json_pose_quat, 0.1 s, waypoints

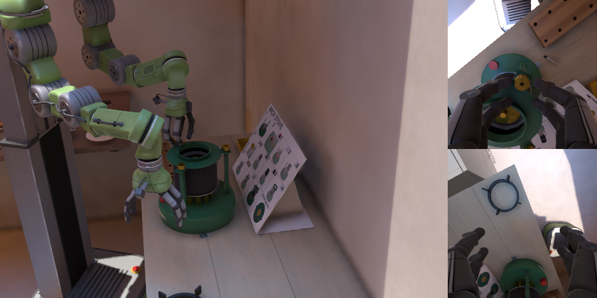R 551 -481 248, 0 0 -100, -100 -5 0, 119, tips 19 -67 146, 18 68 147, -18 67 147, -18 -68 147. L 468 -50 248, 0 0 -100, 20 98 0, 34, tips 19 25 146, 18 -25 146, -18 -24 146, -18 24 146. Base. Camera 1012 -1473 1034, -23 84 -48, 97 25 -2
{"right": {"position": [0.551, -0.481, 0.248], "rotation": [0.001, -0.724, 0.690, -0.001], "gripper": 0.119, "thumb": [0.019, -0.067, 0.146], "index": [0.018, 0.068, 0.147], "middle": [-0.018, 0.067, 0.147], "ring": [-0.018, -0.068, 0.147]}, "left": {"position": [0.468, -0.050, 0.248], "rotation": [0.001, -0.102, -0.995, 0.000], "gripper": 0.034, "thumb": [0.019, 0.025, 0.146], "index": [0.018, -0.025, 0.146], "middle": [-0.018, -0.024, 0.146], "ring": [-0.018, 0.024, 0.146]}, "base": [0.000, 0.000, 0.000]}

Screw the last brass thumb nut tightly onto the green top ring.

{"right": {"position": [0.550, -0.481, 0.249], "rotation": [0.001, -0.726, 0.687, -0.002], "thumb": [0.019, -0.068, 0.146], "index": [0.018, 0.069, 0.147], "middle": [-0.018, 0.068, 0.148], "ring": [-0.018, -0.067, 0.147]}, "left": {"position": [0.467, -0.041, 0.248], "rotation": [0.001, 0.163, -0.987, 0.000], "middle": [-0.018, -0.025, 0.146], "ring": [-0.018, 0.025, 0.147]}, "base": [0.000, 0.000, 0.001]}
